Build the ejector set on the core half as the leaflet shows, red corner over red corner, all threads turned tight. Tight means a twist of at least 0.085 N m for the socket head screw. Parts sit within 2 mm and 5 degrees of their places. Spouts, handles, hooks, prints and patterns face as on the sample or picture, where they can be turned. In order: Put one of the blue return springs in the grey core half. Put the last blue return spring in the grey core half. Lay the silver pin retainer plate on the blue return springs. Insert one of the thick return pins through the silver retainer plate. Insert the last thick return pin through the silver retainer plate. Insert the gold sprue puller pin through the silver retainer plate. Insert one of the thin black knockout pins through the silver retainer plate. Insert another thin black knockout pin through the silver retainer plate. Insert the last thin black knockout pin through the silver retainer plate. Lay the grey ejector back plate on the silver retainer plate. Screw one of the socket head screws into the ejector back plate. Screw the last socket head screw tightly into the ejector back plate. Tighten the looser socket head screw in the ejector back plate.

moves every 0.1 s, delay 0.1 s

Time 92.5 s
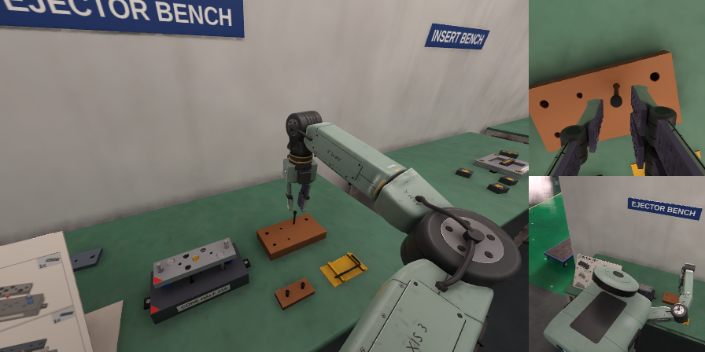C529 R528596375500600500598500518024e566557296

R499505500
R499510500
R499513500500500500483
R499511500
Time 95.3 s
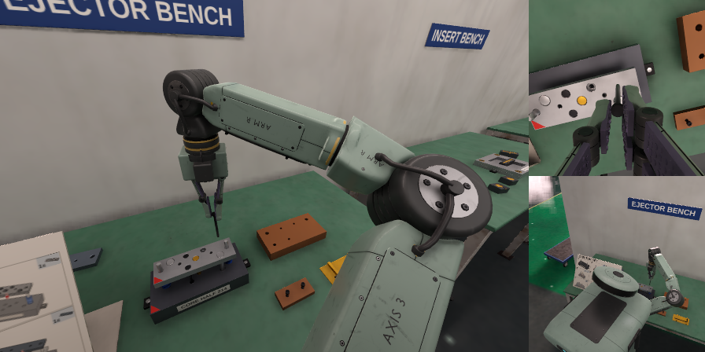C529 R472573338500600501598500518009e550539301

R492500495e496505508
R497500498
hold
hold
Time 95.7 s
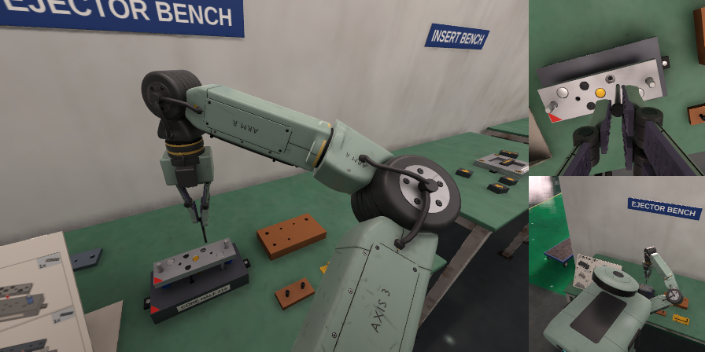C529 R468573335500600501598500518009e548541305

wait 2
R497504500
R494509500
R493513500
R494515500
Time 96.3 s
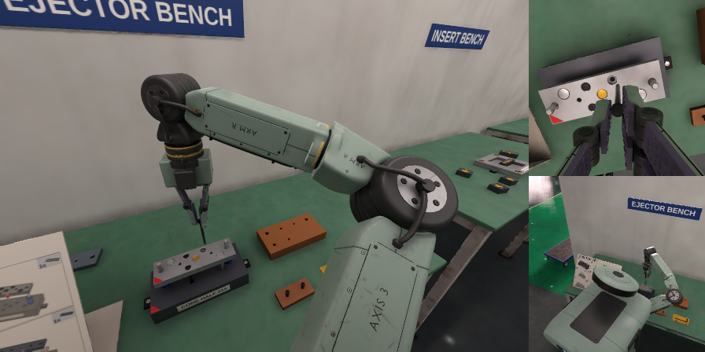C529 R467575335500600500598500518009e548541305

R497516500
R499516500
R500519500
R500521500
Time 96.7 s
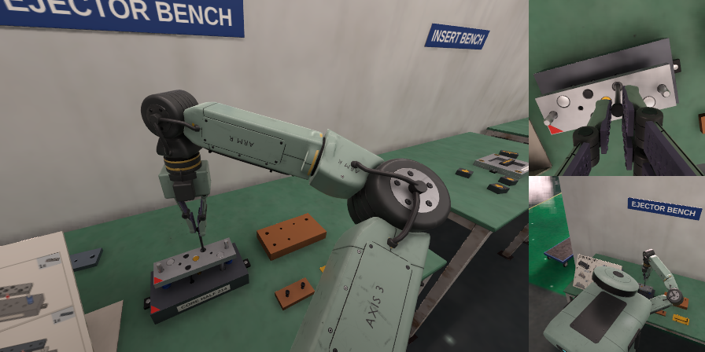C529 R465582335500600500598500518009e548544307

R500524500
R500523500
R500520500
R500516500
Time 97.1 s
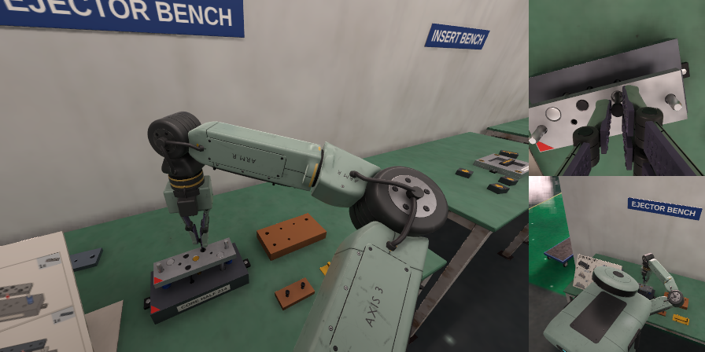C529 R465592335500600500598500518009e550548308

R500513500
R501509500500500500507
hold
R500501500
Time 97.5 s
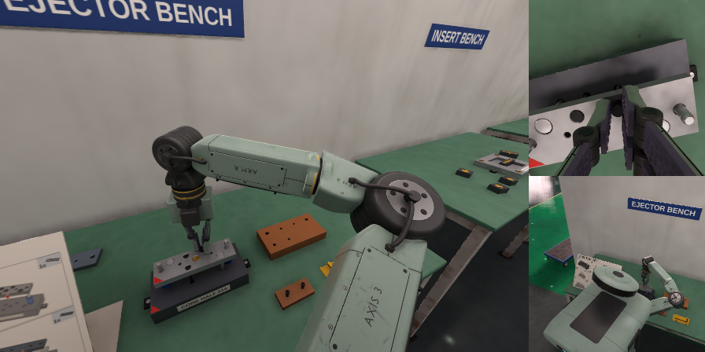C529 R465596335500600500598500518010e551550308

hold
hold
hold
R500493500
R500486500
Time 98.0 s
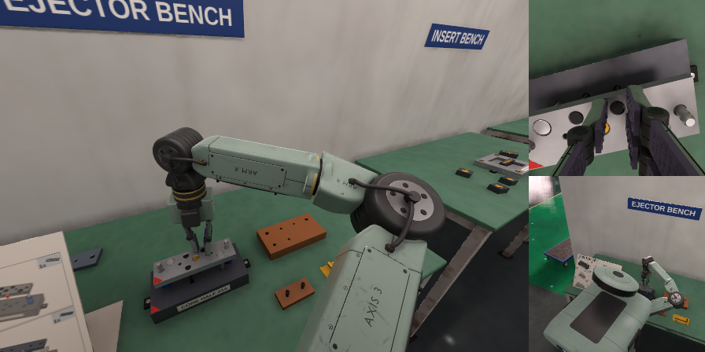C529 R465596335500600500598500518016e550549308

R499481500
R497482500500498500500
R488487501500494500500
R477494501500489500540
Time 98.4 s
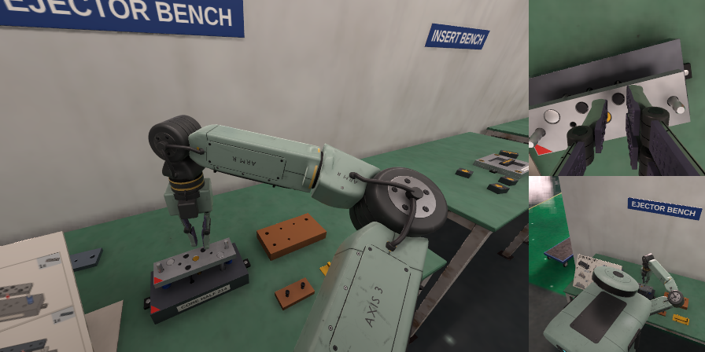C529 R464589335500600501598500520016e548546308

R463500502500482500540
R452504503500477500540
R444506503500473500540
R441507503500471500540
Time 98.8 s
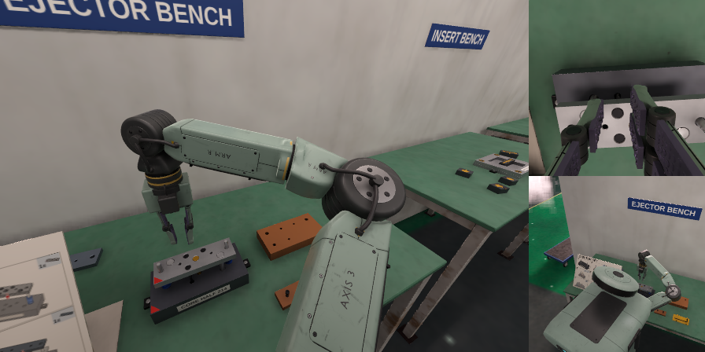C529 R448589336500600500589500545032e532547319

R441507503500471500540
R440508503500471501538
R440510503501471501500
R442512503501471501500
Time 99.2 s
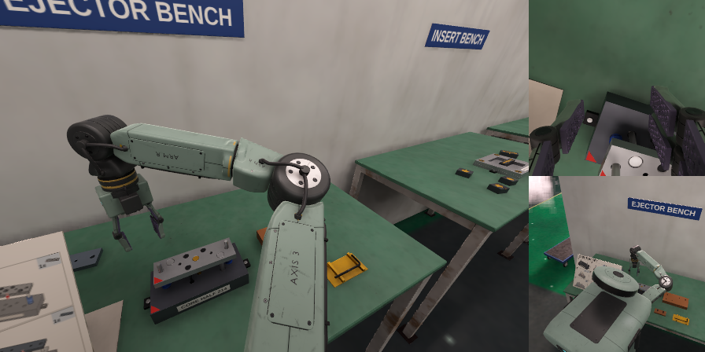C529 R424592337500600499564501577067e508550327

R442514503501471501500
R443516503501472501500
R443516502501472501500
R441517502500472500500
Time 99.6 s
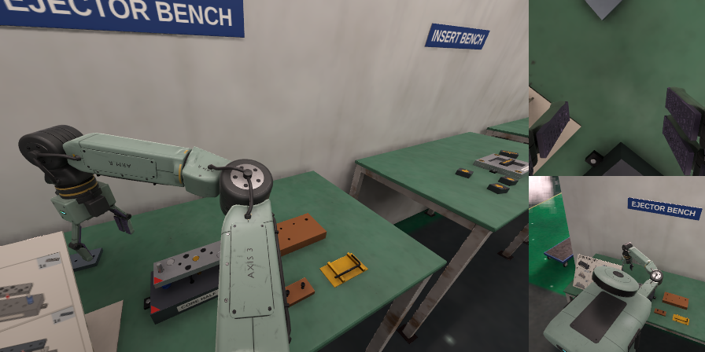C529 R403597338500600500533500594083e491554329

R443517502500473500500
R444517502501472501500
R446516503501473502500
R451514503501476501500
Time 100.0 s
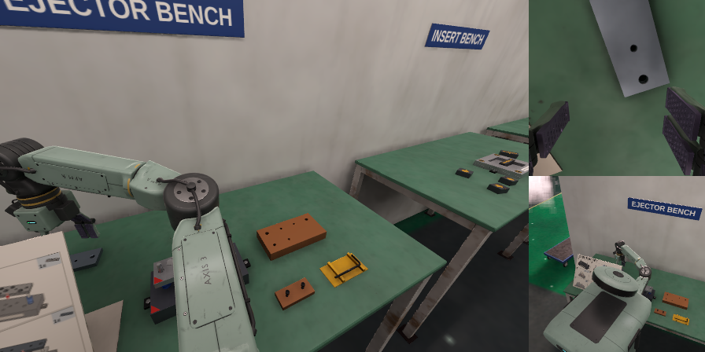C529 R380604339501600499493501600082e467560325

R462511502501482501500
R475508502501488501500
R488503502501494501500
hold
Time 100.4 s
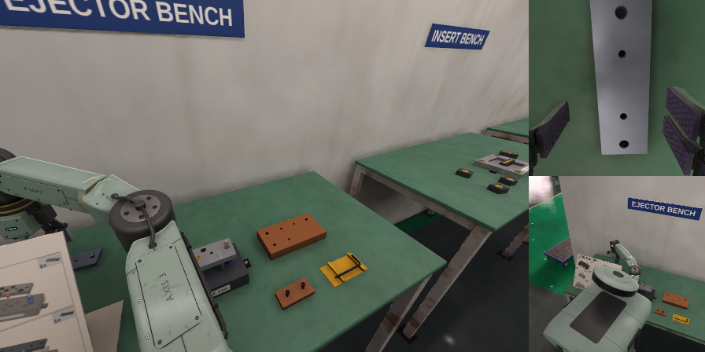C529 R363609339501600499466501594083e448564316

R500500501
hold
hold
hold
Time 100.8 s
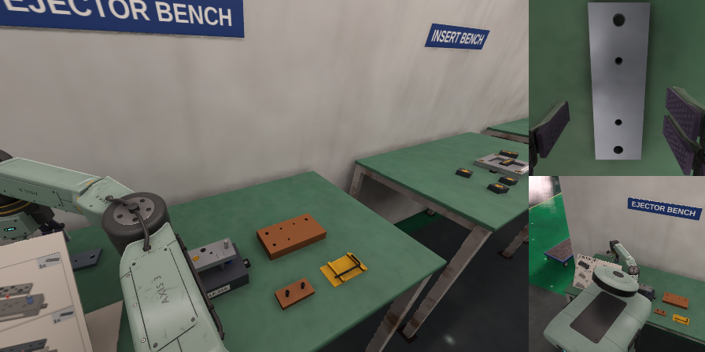C529 R363609340500600500465500594083e448564316

R500503500
R499508500
R499515501
R498520501500499500488
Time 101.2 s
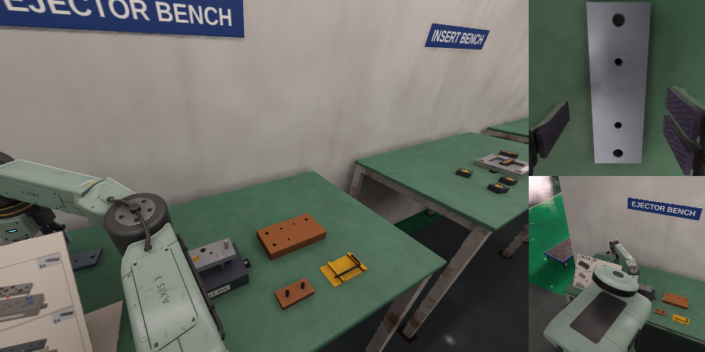C529 R362612340500600500465500594082e448566317

R499522501
R499520500500500500464
R500514500
R500508500
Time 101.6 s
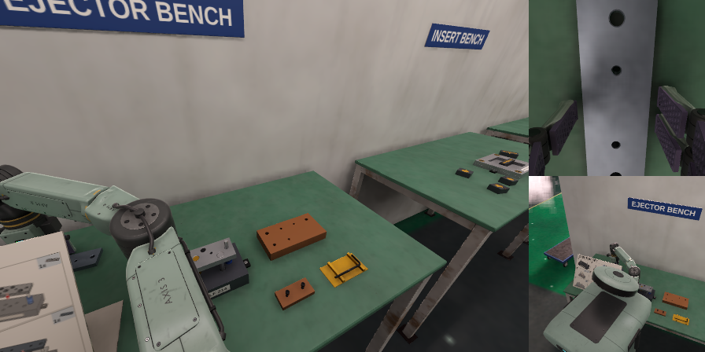C529 R362620340500600500465500594061e449569318

hold
hold
hold
R500495500
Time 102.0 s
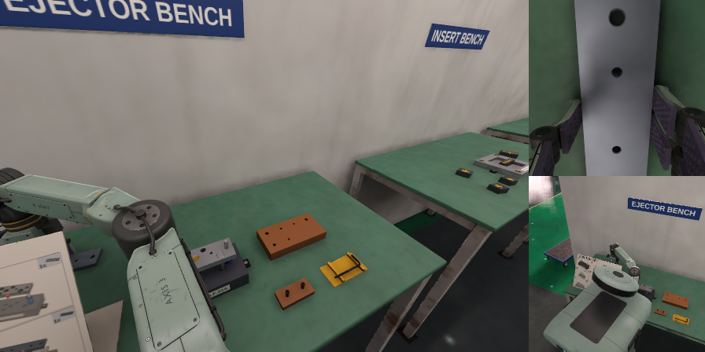C529 R362620340500600500465500594058e449570318

R500488500
R501481500
R504476499
R513474499
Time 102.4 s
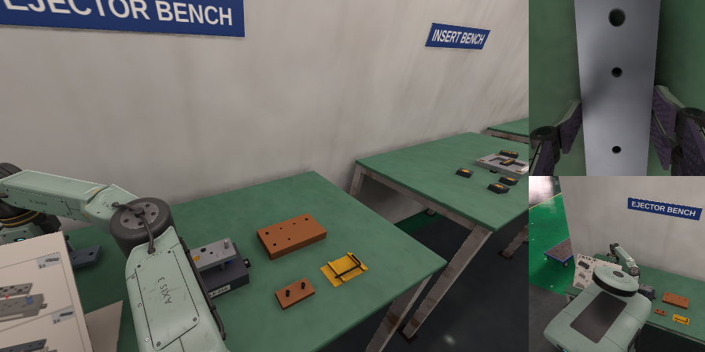C529 R363615340500600500465500594058e449567318

R523477499500499500500
R536476499
R546476498499498500500
R552473498e552490518
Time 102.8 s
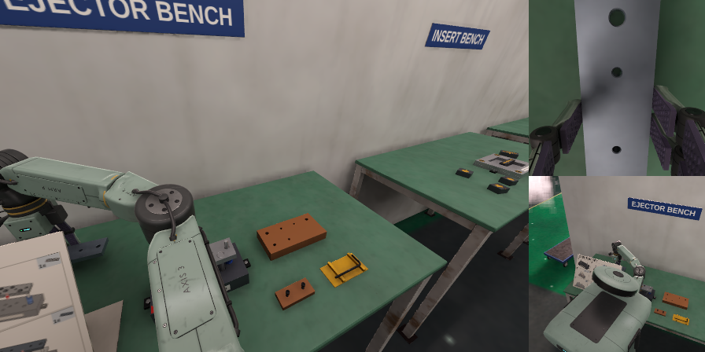C529 R373608339500600500464500593058e458563322

R556472498500499500500
R555472498500499500500
R555472498499498499500
R555472497499498499500
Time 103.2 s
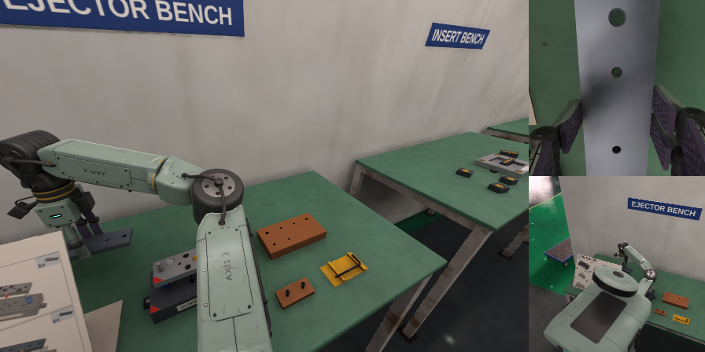C529 R395598338499600501462499593058e480559328

R556473498
R556476499500499500500
R557481501500498500500
R558488504e554494492
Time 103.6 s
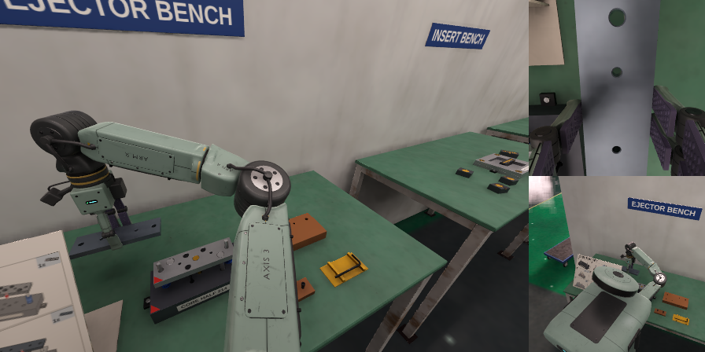C529 R418589338499600501460499592058e501555329

R558493505499498499500e556492487
R557497506e553496485
R551498506e545502486
R540499505499499500500
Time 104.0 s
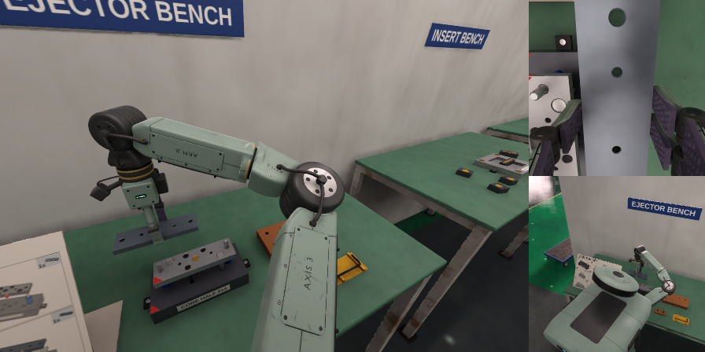C529 R441588340500600500458500591058e524553324

R529498504
R515498502
hold
hold
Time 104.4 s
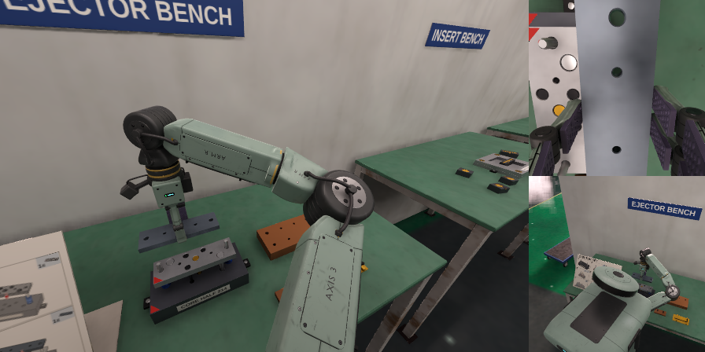C529 R451588341500600499457500590058e535555321

hold
R503497496
R507497492
R514497485e516495490
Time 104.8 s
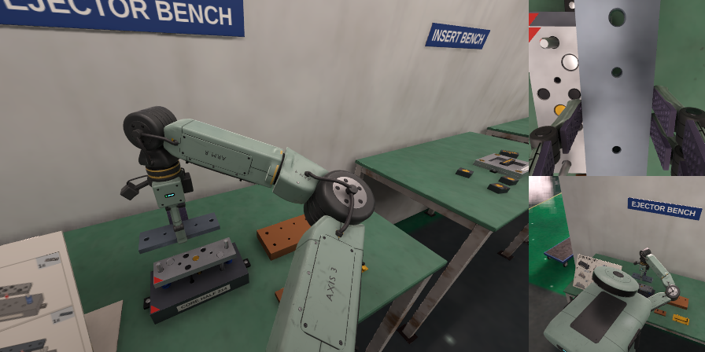C529 R452588340500600500457500590058e536556320

R518497479e523486482
R521498476e525486479
R519498478e522495484
R514501484e516501490
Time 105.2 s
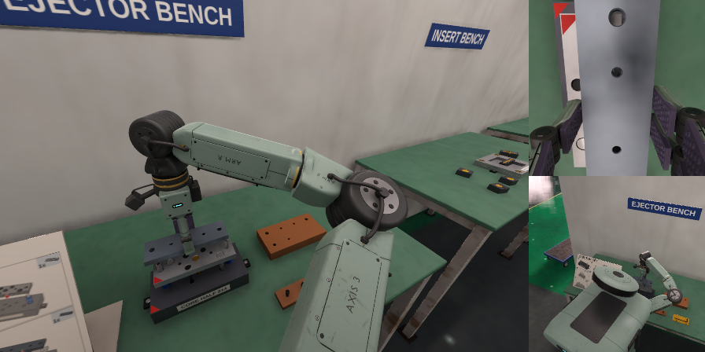C529 R460589331499600500457500590058e545552313

R509503490
R504506495
R501508498
R500509500
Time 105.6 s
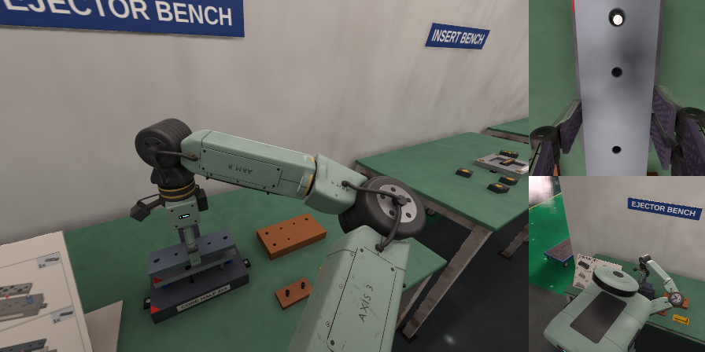C529 R462592329500600500457500590058e548554312

R500509500
R500506500
R500505500501500500512
R500502500
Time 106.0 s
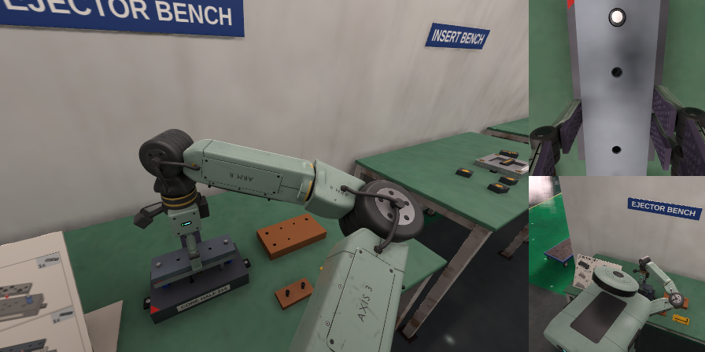C529 R462596329500600500457500590058e549556312

hold
hold
hold
hold
R500495499
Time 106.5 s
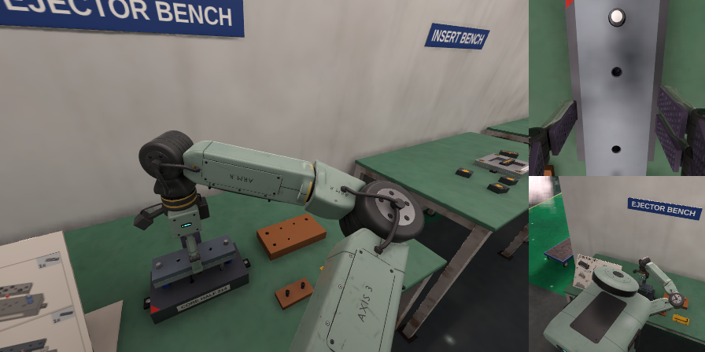C529 R462596329500600500457500590070e549556313

R500488499
R500482500
R502481500500499500500
R509485498499495500500
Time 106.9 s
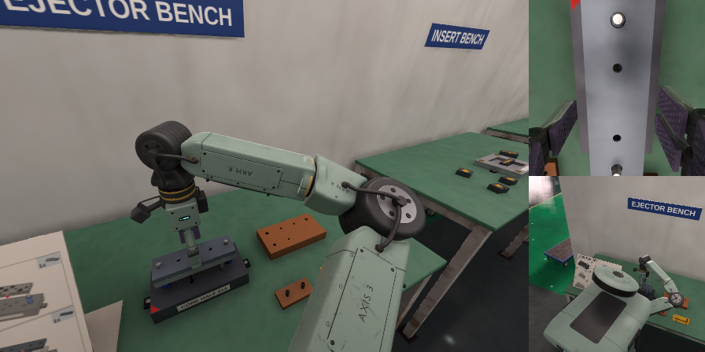C529 R463590329500600500456499590070e548553312

R519489497499489500460e513502491
R532495495500482500460e526501479
R543501492500476499460e537500467
R551505490500471499460e541500457
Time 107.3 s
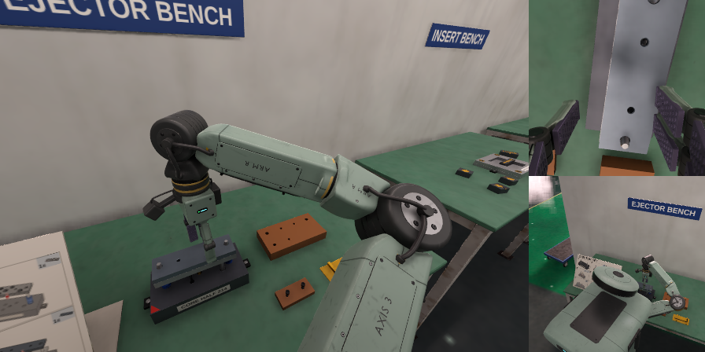C529 R472587327500600500441500580063e554554308

R555508490500469499465e542500449
R555515490499469500500e540508449
R552522491499470500500e535511450
R548530492500472499500e530511449
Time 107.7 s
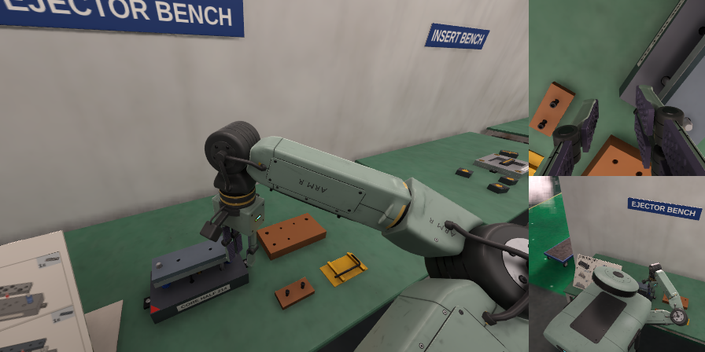C529 R496594322500600500410500544024e574557283

R544535492500474499500e525512451
R539534492500477499500e520515457
R534529494500480500500e515512461
R524521496500486500500e508503470
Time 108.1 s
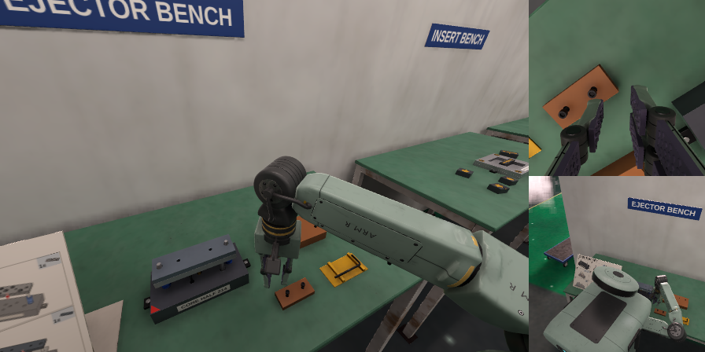C529 R513607319500600500401500512024e583562265

R516514497500491499500e504500481
R507506499500495499500
hold
R500500500
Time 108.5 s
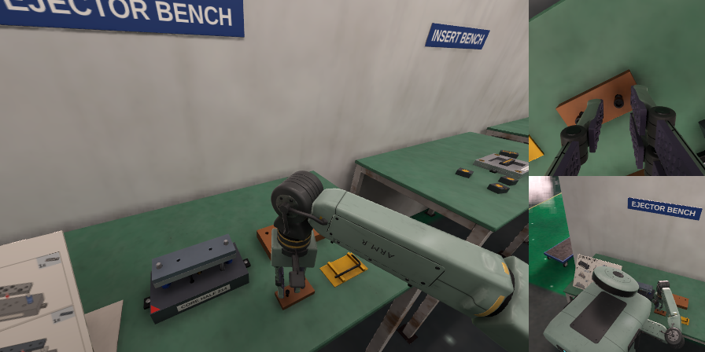C529 R517611318500600500400500503024e584563260

hold
R500500500
R500502500
R500504500
R500507500
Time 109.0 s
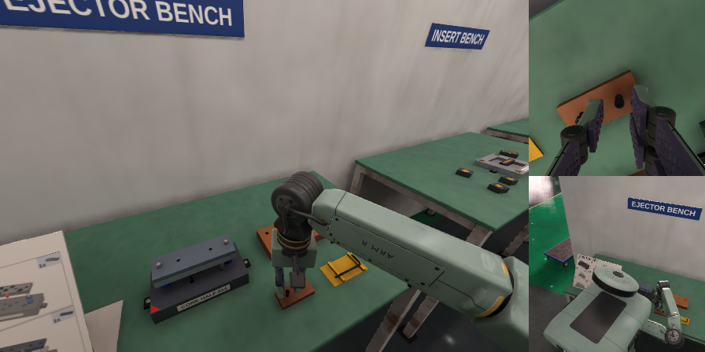C529 R517611318501600500400501503024e584563260

R499510500500500500476
R499509500
R500505500
hold
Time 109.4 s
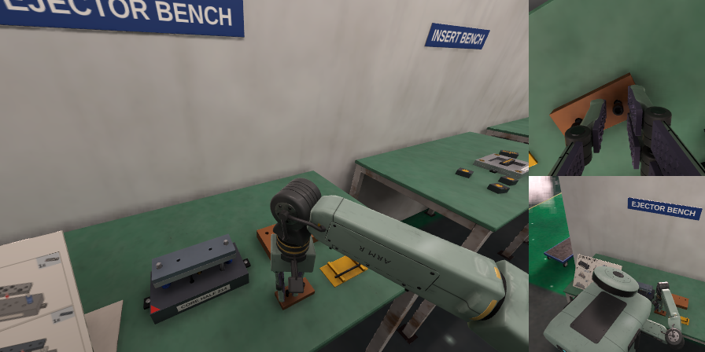C529 R517615318501600500400501503011e585565260

hold
hold
R500493500
R500486500
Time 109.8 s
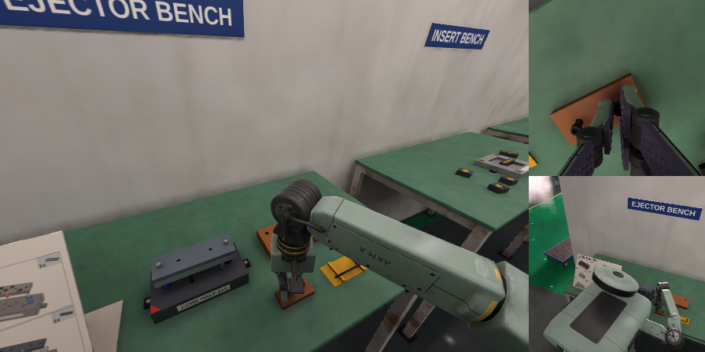C529 R517614318500600500400500503005e585564260

R499480500
R496479500500499500500
R489478501500495500500
R481478503500490500500
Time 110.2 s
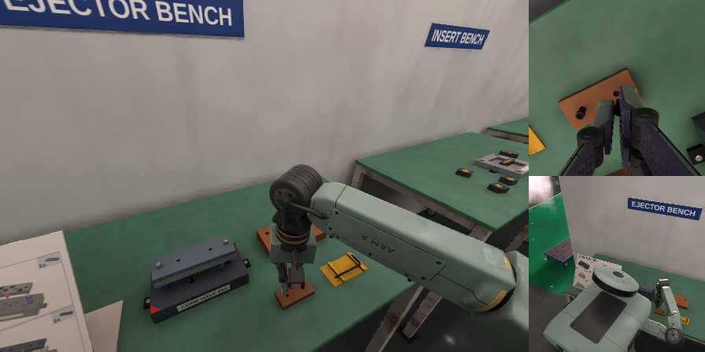C529 R516606318501600500400501502004e584561260

R469474504500484500500e487482529
R461470504500481500500e481479537
R454467505500478500500e476478543
R453469505499477501500e473481544
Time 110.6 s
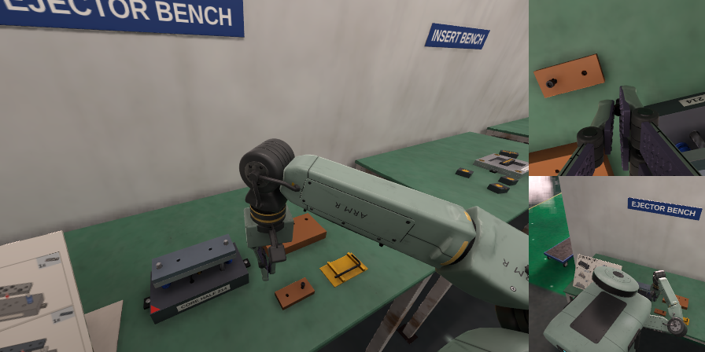C529 R500593320501600500403501475004e576552276

R450475505499475501500e470484545
R447483506500474501500e466488546
R445493506500473501500e462492547
R444499506500472501500e459496546
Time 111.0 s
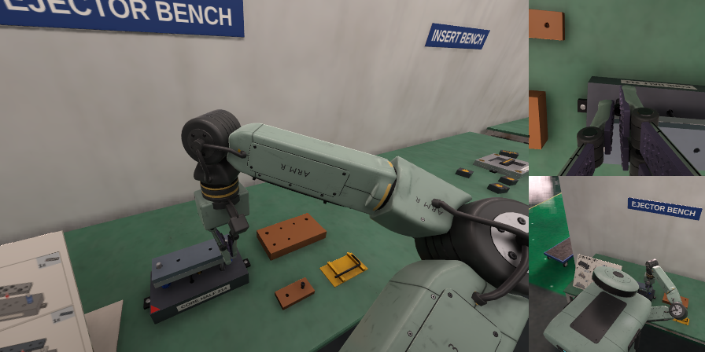C529 R482586322500600500416500446004e566547290

R445503506501472501500e458498542
R449504505501474501500
R460503504501480501500
R473503503500486501500
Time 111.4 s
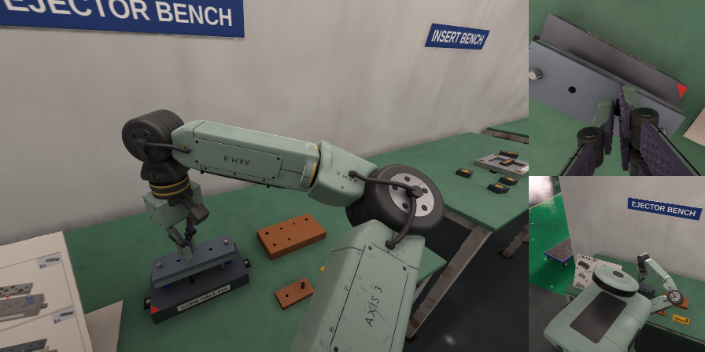C529 R460587324500600500442500418004e548546308

R486502503500493500500
hold
R500500500
hold
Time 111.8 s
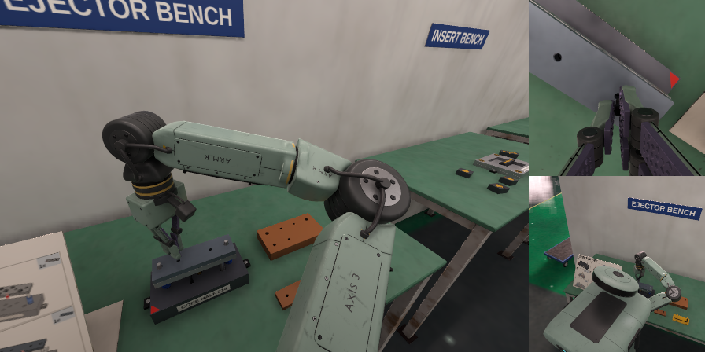C529 R454587325500600500450500413004e541547313

hold
hold
hold
R501500500
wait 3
R500501501
R500503501
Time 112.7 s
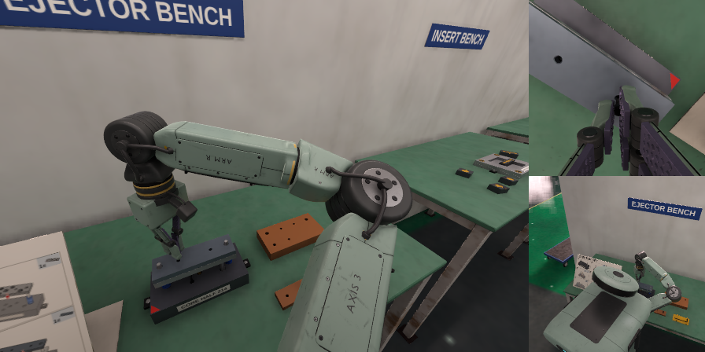C529 R455587325500600500450500413004e542547313

R499505501
R499506500
R500507500
R500507500
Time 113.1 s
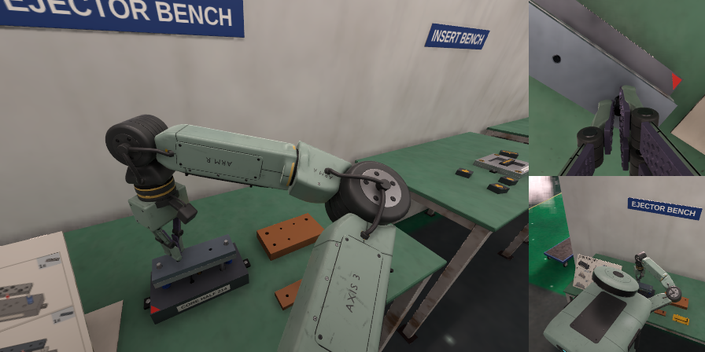C529 R454589325500600500450500413004e542548314

R500506500
R500505500
R500506500
R500505500
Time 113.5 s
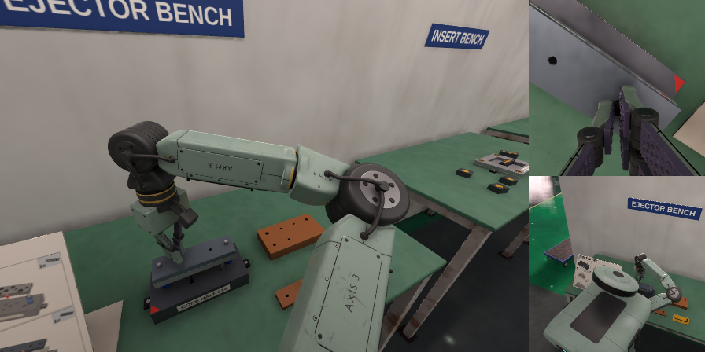C529 R455592325500600500450500413004e542549314

R500503500
hold
hold
hold
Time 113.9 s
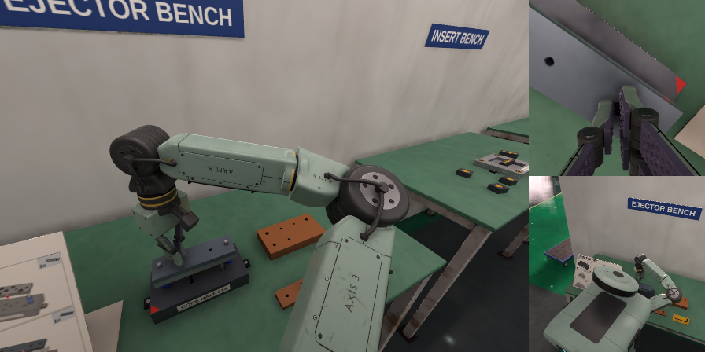C529 R455593325500600500450500413004e542549314

hold
R500501500500518500500e501501500
R500501500500538500500e502496497
R500501500500550500500e502495496
R500501500500557500500e502493495
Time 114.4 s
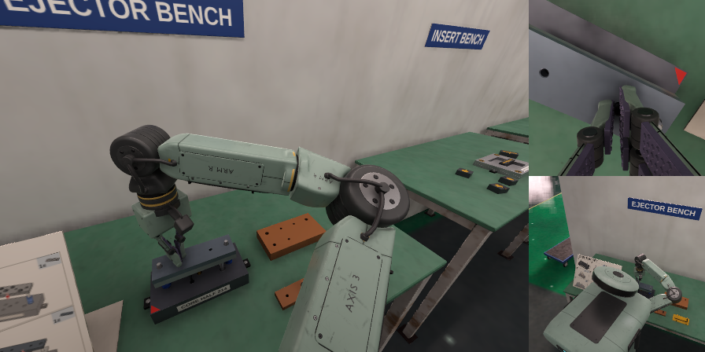C529 R455593325500600500424500435004e543548313

R500501500500558500500e501498498
R500501500500558500500e501501500
R500501500500559500500e501499499
R500501500500560500500e500500500
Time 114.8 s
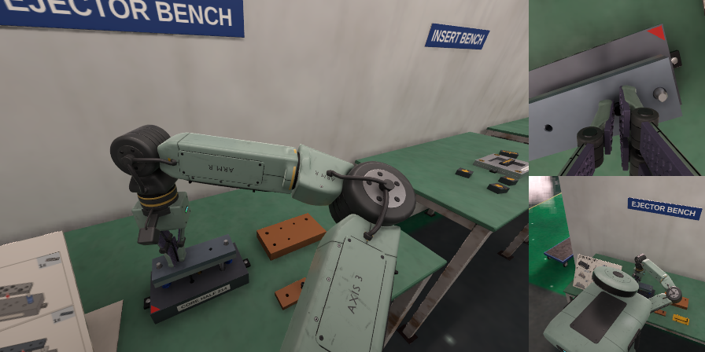C529 R455593325500600500401500511004e543547313

R500501500501559500500e500502501
R499501500501560500500e500498499
R499501500500558500500e499498499
R499501500500559500500e499501501
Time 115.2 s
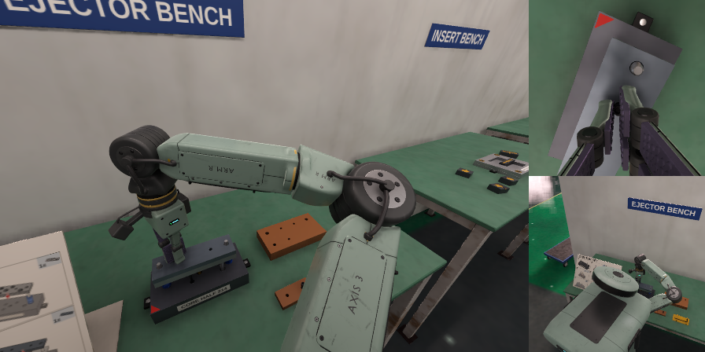C529 R455593325500600500433500574004e543547312

R499501500500559500500e499503502
R499501501500559500500e499502502
R499501501500559500500e499500501
R499501501500558500500e499499500
